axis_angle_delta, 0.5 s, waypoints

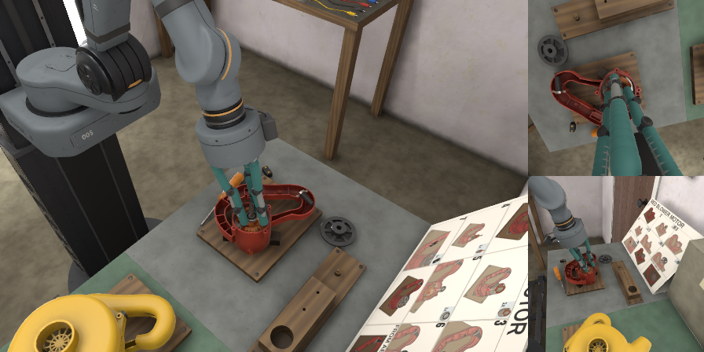R 537 63 98, 29 0 -96, 45 -88 14, 27. Camera 825 -267 670, -43 53 -73, 77 64 2

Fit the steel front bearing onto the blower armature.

position: 0.0 0.0 -0.1; rotation: -0.48 -0.14 0.86 0.1; gripper: 4.2
